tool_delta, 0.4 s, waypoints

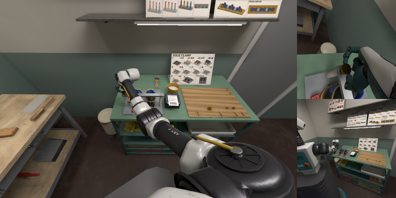R -182 553 615, 1 100 1, -76 -1 65, 10, tips 6 30 106, 30 64 107, 6 45 70, -10 42 62, -22 41 56. Base. Head -30 45. Camera 710, 0 71 71, 100 0 0

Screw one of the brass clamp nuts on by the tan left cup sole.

R500500500500500500490t508505499i495494498m500500499r500500500l500500500 B500500500 E501500
